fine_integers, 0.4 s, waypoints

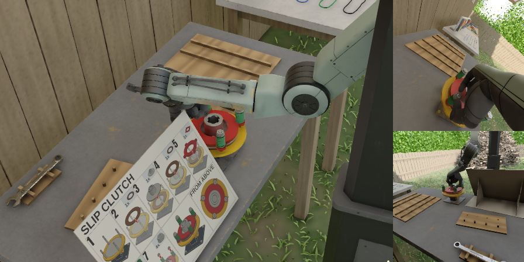R 117 564 141, 0 0 -100, 97 -23 0, 13, tips 21 33 129, 23 78 131, 8 53 81, -13 49 73. Base. Camera -866 82 1149, 66 31 -69, 37 -93 -6
11673,56434,14146,-24645,-19465,-67,1305,2139,3333,12923,2318,7800,13093,842,5297,8135,-1339,4945,7276,0,0,0

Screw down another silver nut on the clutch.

12100,56369,17565,-23516,-20787,-81,1244,2159,3445,12916,2305,7780,13088,783,5271,8864,-1339,4805,7862,5,-1,1
